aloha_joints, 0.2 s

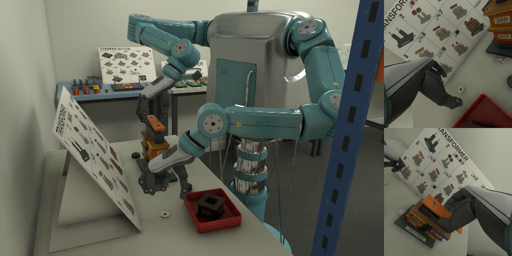R joints 102 8 -103 106 56 -92 114, 467 9 173, 2 -1 -100, 97 -23 2, 25, tips 15 25 124, 21 65 125, 3 65 125. L joints 52 44 -53 91 55 -55 7, 562 223 60, 0 0 -100, -86 51 0, 41, tips 15 -4 124, 16 -77 109, 6 -44 74. Torso joints 313. Base. Camera 875 747 451, -56 -75 -34, -80 59 2
[0.906, 0.772, -0.933, 1.593, 0.967, -0.963, 0.116, 0.43, 0.015, -0.004, 0.124, 0.016, -0.077, 0.109, 0.006, -0.044, 0.074, 1.776, 0.133, -1.803, 1.849, 0.975, -1.604, 1.996, 0.26, 0.015, 0.025, 0.124, 0.021, 0.065, 0.125, 0.003, 0.065, 0.125, 0.313, 0.000, 0.000, 0.000]

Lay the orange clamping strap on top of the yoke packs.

[0.898, 0.767, -0.936, 1.582, 0.960, -0.950, 0.112, 0.31, 0.016, -0.014, 0.110, 0.017, -0.070, 0.108, 0.006, -0.044, 0.074, 1.777, 0.133, -1.803, 1.849, 0.975, -1.605, 1.997, 0.10, 0.015, 0.041, 0.120, 0.021, 0.057, 0.123, 0.004, 0.058, 0.123, 0.313, 0.000, 0.000, 0.000]
